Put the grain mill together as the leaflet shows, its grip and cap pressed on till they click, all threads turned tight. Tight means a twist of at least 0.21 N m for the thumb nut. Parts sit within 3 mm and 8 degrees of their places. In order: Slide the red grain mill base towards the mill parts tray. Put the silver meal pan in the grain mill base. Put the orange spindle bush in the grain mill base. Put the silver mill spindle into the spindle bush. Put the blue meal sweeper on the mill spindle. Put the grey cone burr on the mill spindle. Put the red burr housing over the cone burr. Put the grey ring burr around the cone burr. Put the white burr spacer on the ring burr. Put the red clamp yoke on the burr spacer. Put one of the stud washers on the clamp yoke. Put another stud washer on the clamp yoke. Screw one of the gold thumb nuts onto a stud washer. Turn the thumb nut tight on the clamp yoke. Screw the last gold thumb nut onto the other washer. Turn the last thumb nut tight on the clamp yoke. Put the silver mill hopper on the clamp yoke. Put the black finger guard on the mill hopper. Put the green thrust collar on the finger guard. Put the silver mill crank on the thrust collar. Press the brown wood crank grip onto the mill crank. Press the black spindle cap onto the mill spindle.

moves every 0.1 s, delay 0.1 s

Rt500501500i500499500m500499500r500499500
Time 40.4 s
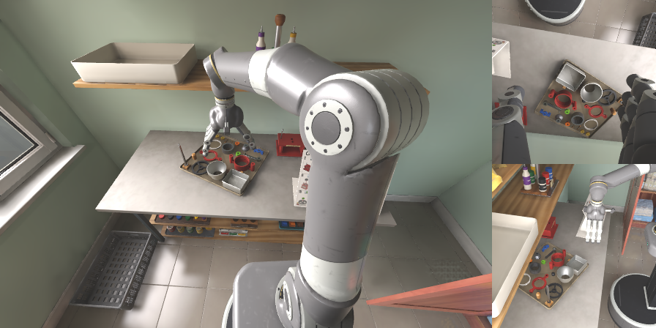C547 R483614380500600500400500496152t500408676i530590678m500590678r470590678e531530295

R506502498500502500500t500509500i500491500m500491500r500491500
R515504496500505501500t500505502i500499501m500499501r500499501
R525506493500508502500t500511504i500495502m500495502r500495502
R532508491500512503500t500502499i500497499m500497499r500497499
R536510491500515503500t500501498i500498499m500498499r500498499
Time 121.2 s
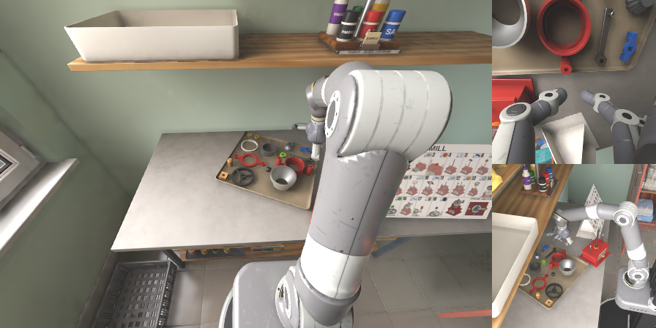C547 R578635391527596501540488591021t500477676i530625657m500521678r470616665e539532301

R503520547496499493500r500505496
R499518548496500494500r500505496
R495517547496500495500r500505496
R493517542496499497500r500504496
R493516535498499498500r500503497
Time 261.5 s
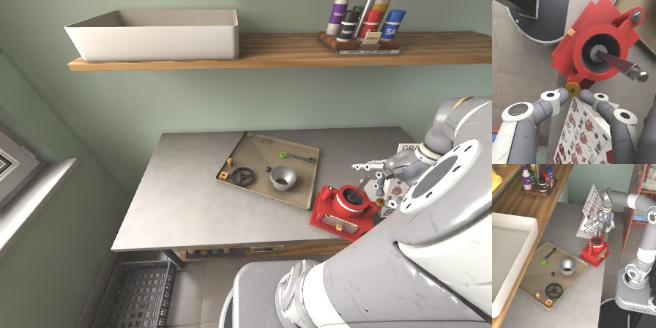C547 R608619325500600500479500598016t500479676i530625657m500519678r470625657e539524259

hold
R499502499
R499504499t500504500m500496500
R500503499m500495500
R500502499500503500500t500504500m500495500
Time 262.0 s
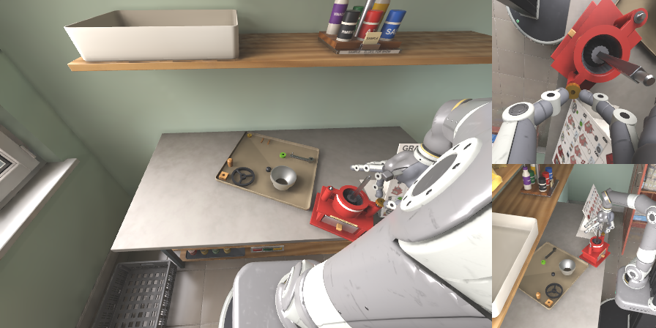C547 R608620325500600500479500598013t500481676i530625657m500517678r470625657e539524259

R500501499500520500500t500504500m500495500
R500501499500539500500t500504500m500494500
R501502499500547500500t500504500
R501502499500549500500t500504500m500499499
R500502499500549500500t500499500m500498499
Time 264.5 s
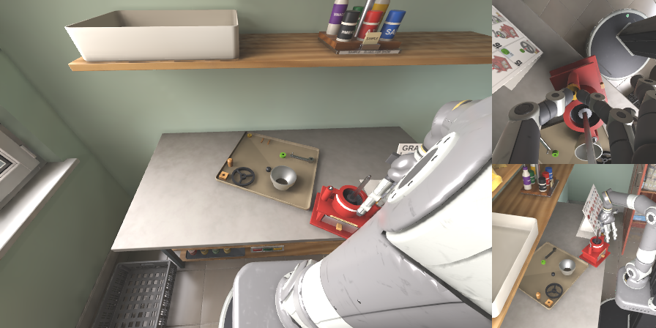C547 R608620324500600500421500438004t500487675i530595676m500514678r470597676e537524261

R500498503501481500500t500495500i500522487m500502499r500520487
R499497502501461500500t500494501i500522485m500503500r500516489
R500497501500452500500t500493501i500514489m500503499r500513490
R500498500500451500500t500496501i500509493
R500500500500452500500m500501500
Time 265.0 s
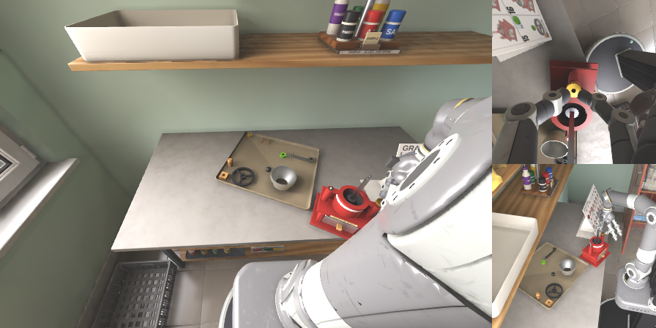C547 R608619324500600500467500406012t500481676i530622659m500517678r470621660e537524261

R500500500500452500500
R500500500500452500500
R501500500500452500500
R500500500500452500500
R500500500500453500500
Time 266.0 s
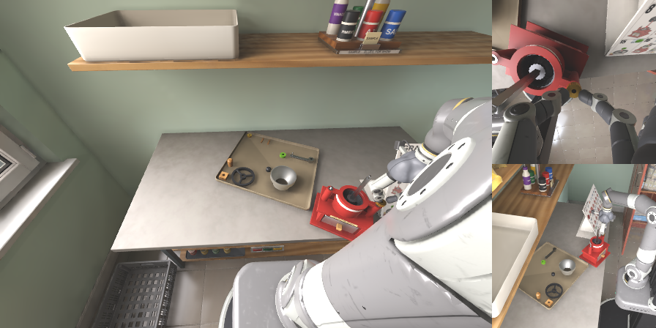C547 R608619324500600500600500496014t500481676i530625657m500517678r470624657e538524260

R500500500500452500500
R500500500500452500500
R500500500500452500500
R500500500500452500500
R500500500500453500500
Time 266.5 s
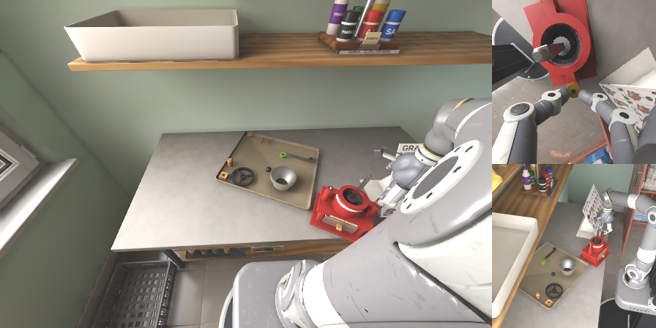C547 R608619324500600500563500578014t500481676i530625657m500517678r470624657e539524259

R500501500500452500500
R500502501500452500500
R500503500500456500500t500505500m500496500
R500503500499473500500m500495500
R500502499499495500500t500506500m500495500
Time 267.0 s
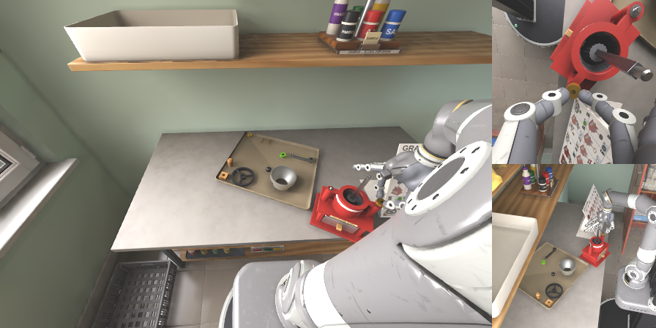C547 R608620324500600500482500598011t500482676i530625657m500516678r470624657e539524259

R500502499500520500500t500506500m500495500
R500502499500540500500t500506500m500494500
R500502499500548500500t500506499m500493499
R500502499500549500500t500501499m500493499
R500503499500549500500t500505498i500499501m500492497
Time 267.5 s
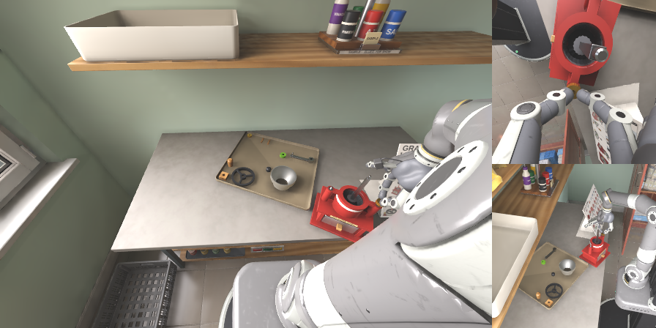C547 R608620324500600500536499593004t500487677i530625657m500514679r470624657e539524259

R500503499500550501500t500513494i500496504m500479490r500496503
R499503499500550501500t500521489i500493506m500468482r500493506
R499503499499549501500t500524487i500492507m500463479r500493506
R499503499499549500500i500490508r500492506
R499503499500549500500i500492506r500492506
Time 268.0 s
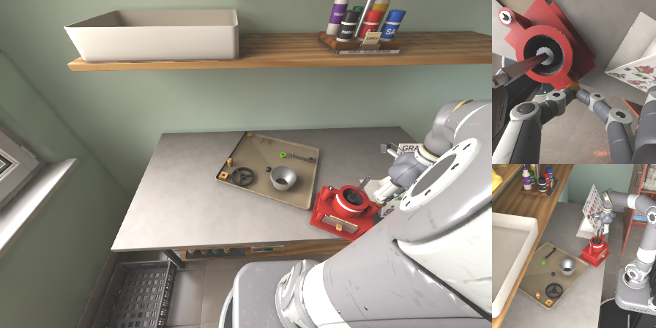C547 R609620324500600500596500526004t500487676i530616664m500514679r470618663e539524259

R499503499500549501500r500492506
R499503500500549501500i500496503r500492505
R498503500500549501500i500497502r500492505
R498503500500550501500
R499503500500550501500r500493504
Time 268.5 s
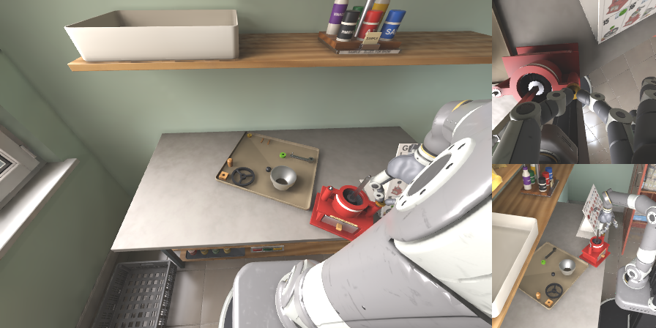C547 R609620324501600501579500438004t500487676i530609670m500514679r470606671e538524260

R499503500500549501500
R499503501500549501500
R499503501500549501500i500499500r500496502
R499503501501549501500
R499503501501549501500i500498501
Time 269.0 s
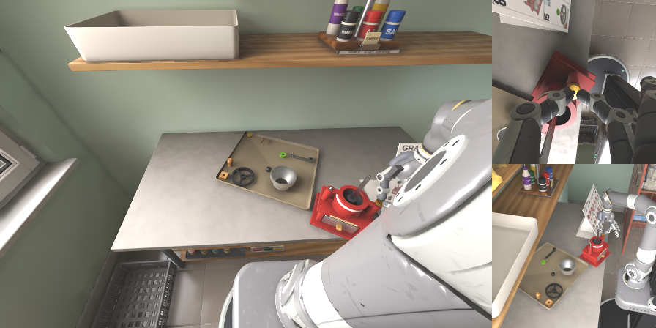C547 R609620324501600500497500400004t500487676i530607671m500514679r470599675e538524260

R499503501500549500500i500495503r500498501
R499503502500549500500
R500503501501546500500
R500503501501529500500
hold
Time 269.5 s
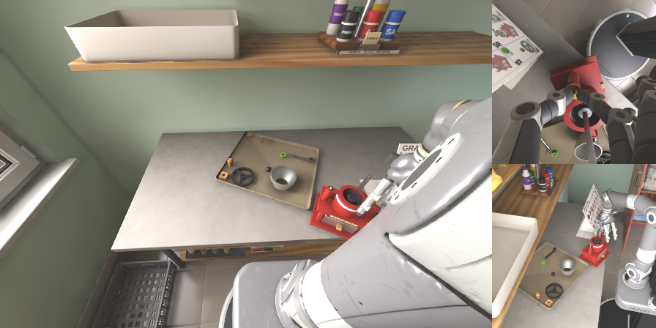C547 R608620324500600500422500438004t500487676i530602673m500514679r470597676e538524261

hold
hold
R500501501t500521489i500501499m500467482r500502499
R500500501501497500500t500511494i500510493m500480490r500513492
R500499501501480500500t500498498i500518487m500497497r500517490
R500498501500462500500t500494500i500520486m500503499r500522485
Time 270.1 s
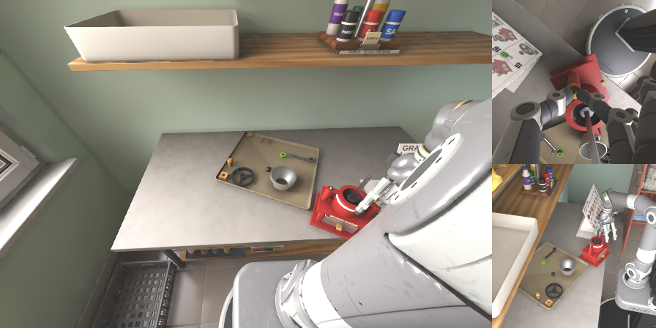C547 R608620324500600500424500435004t500487676i530606671m500514679r470603672e538524261

R500497501500454499500t500493500i500514489m500504499r500516489
R501498500501452499500i500508494r500512491
R500500500500451500500t500497500m500502500
R500500500500452500500i500505496
R500500500500452500500i500504497
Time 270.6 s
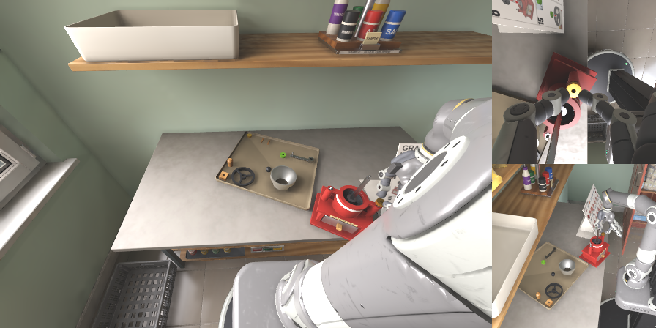C547 R608620324500600500504500400014t500480676i530622659m500517678r470624658e538524260

R500500500500452500500i500502498
R500500500500452500500
R500500500500452500500
R500500500500453500500
R500500500500453500500
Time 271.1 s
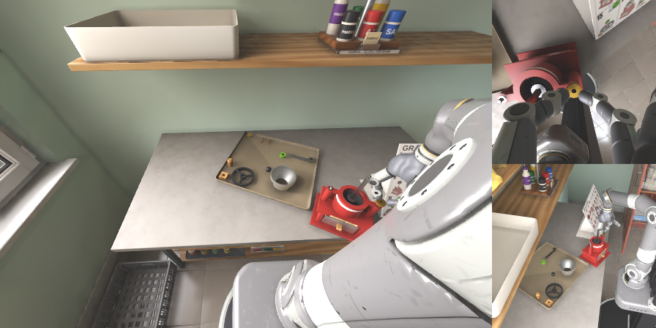C547 R608619324500600500582500443014t500481676i530623659m500517678r470624658e538524259

R500500500500452500500i500503497
R500500500500452500500
R500500500500452500500e498500502
R500500500500452500500
R500500500500453500500
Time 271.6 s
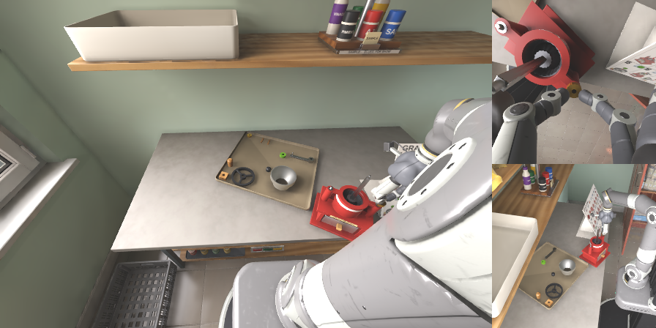C547 R608619324500600500595500532014t500481676i530623659m500517678r470624658e538524259

R500500501500452500500
R500500500500452500500
R500500500500452500500
R500501500500452500500
R500502500500452499500
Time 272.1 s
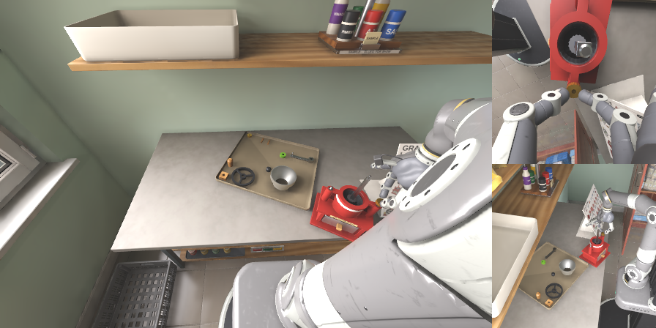C547 R608619324500600500530500595014t500481676i530623659m500517678r470624658e539524259

R500503500500456499500t500504500i500502498m500496500
R500503499500473500500
R500502500500495500500t500505500m500495500
R500501500500520500500t500505500m500501500
R500502499500540500500t500505500m500501500
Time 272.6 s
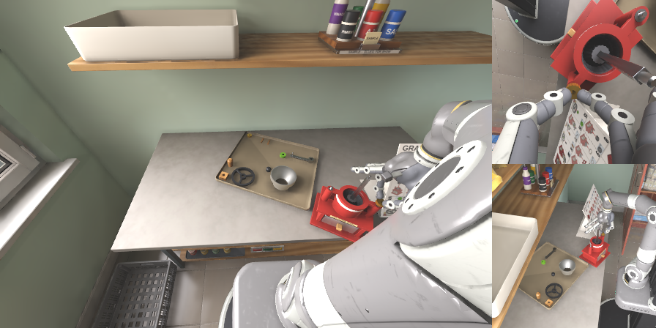C547 R608620324500600501485499599008t500484676i530622660m500515678r470624658e539524259

R501502499500548501500t500505500
R500502500500549501500t500505500
R500502501500549500500t500503499m500495498
R500502501500550500500t500510495i500500499m500481492r500498502
R500502501500550500500t500518490i500496503m500470485r500494505
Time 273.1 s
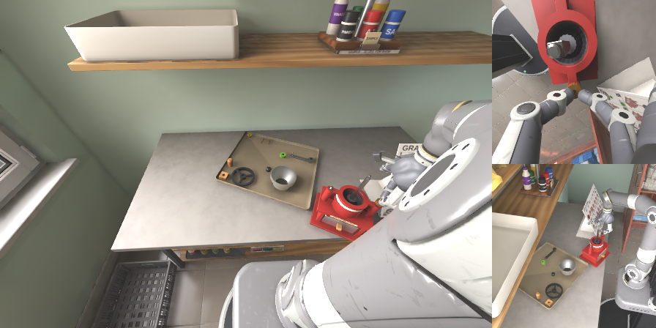C547 R608620324500600500568500574005t500488676i530621660m500517678r470624658e539524259

R500502501500549500500t500521489i500493505m500465482r500491508
R500502500500549500500i500494505r500491507
R500502500500549500500i500496503r500492506
R500502500500549500500i500498501r500494504
R500502500500549500500i500498501r500497502
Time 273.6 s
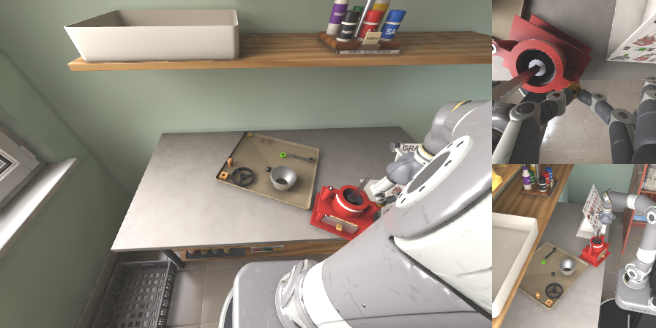C547 R608620324500600500599500489005t500488676i530610669m500516678r470610669e538524260

R500502501500549500500
R500502501500550500500i500495503
R500502500500549500500
R500502500500549500500i500494503
R500502500500549500500
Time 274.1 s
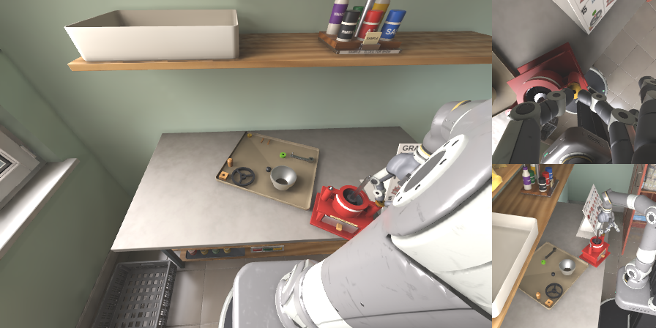C547 R608621324500600500551500414005t500488676i530605672m500516678r470605672e538524260

R500502500500549500500i500496502
R500502500500549500500i500495502
R500502500500550500500
R501502500501550500500
R501502500501549500500i500496501
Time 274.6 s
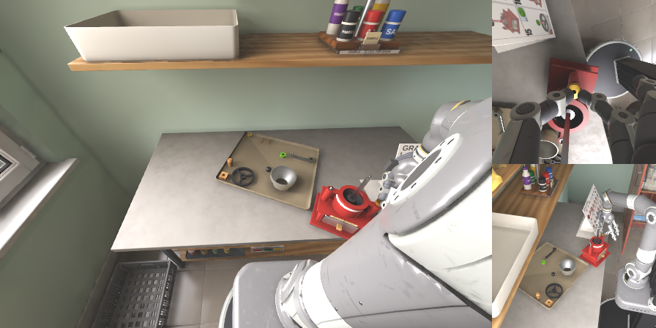C547 R608621324500600500460500408005t500488676i530597675m500516678r470605672e538524261

R501502500500545501500i500498501m500466482r500504498
R501501500500528501500t500515492i500506497m500474487r500505496
R500499500500507500500t500503497i500517491m500489495r500508494
R500498500500482499500t500494500i500522487m500500499r500515489
R500497500500462499500t500493500i500519487m500502500r500513490
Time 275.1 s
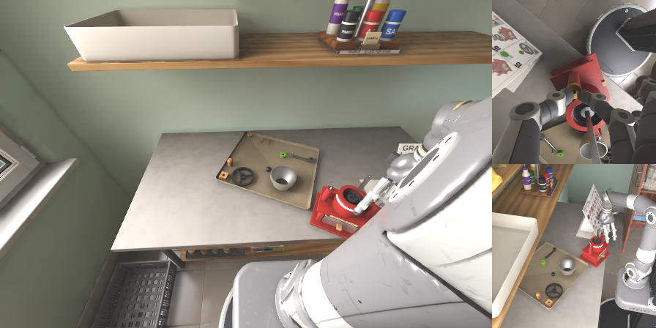C547 R608621324500600500424500435005t500487675i530606671m500515678r470611668e538524261

R501496499500453500500t500492501i500515489r500511491
R501499499500452500500t500496501
R500500500500452500500
R499500500500452500500
R500500500500452500500
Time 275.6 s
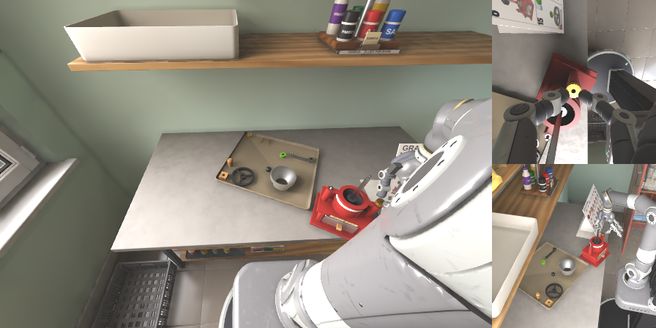C547 R608620324500600500503500400014t500480676i530624657m500517678r470624657e538524260

R500500500500452500500
R500500500500452500500
R500500500500452500500
R501500500500452500500
R501500500500453500500
